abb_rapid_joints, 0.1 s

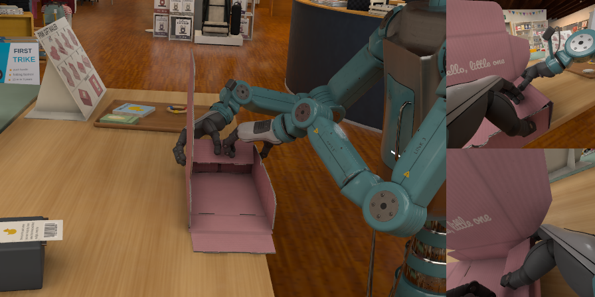R joints 37 25 -26 90 63 -54 52, 577 -88 838, -8 87 -48, 96 -6 -28, 69, tips 18 2 125, 21 84 126, 5 88 125. L joints 33 11 -52 116 3 -67 69, 466 -75 852, 11 -58 -81, -99 3 -16, 51, tips 15 -13 124, 21 -79 125, 4 -79 125. Torso joints 246. Base. Camera 578 1314 1310, -4 -95 -31, -100 2 6
T_ROB_R: MoveAbsJ [36.9,25.5,-26.4,90.2,62.9,-53.9,51.6], vmax, fine, tool0;
T_ROB_R: g_MoveTo 68.8;
T_ROB_R: Set_thumb [17.9,2.4,124.8];
T_ROB_R: Set_index [21.1,84.3,125.5];
T_ROB_R: Set_middle [4.7,88.2,125.3];
T_ROB_L: MoveAbsJ [32.6,11.0,-52.1,116.0,2.8,-67.3,68.8], vmax, fine, tool0;
T_ROB_L: g_MoveTo 51.4;
T_ROB_L: Set_thumb [15.5,-12.7,124.2];
T_ROB_L: Set_index [21.2,-79.4,125.4];
T_ROB_L: Set_middle [4.4,-78.8,124.9];
Set_torso [245.6];
Set_base [0.0,0.0,0.0];

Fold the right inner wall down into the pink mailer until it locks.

T_ROB_R: MoveAbsJ [36.6,25.4,-26.4,90.2,62.8,-53.7,51.4], vmax, fine, tool0;
T_ROB_R: g_MoveTo 65.7;
T_ROB_R: Set_thumb [15.1,4.5,124.8];
T_ROB_R: Set_index [21.0,83.9,125.5];
T_ROB_R: Set_middle [4.3,84.5,125.1];
T_ROB_L: MoveAbsJ [33.4,11.0,-51.5,114.4,4.3,-66.4,68.3], vmax, fine, tool0;
T_ROB_L: g_MoveTo 49.7;
T_ROB_L: Set_thumb [15.3,-14.4,124.2];
T_ROB_L: Set_index [21.2,-79.0,125.4];
T_ROB_L: Set_middle [4.1,-79.4,125.1];
Set_base [0.0,-0.2,0.0];
